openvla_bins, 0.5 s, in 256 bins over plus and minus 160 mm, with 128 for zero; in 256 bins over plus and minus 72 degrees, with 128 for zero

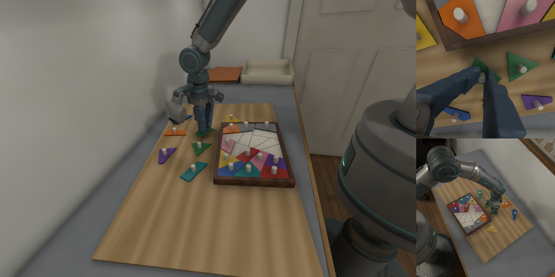R -18 -38 708, 8 80 59, -59 52 -62, 12. Base. Camera 428, -8 -80 -59

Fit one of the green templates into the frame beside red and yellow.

162 123 83 127 124 126 24 128 128 128
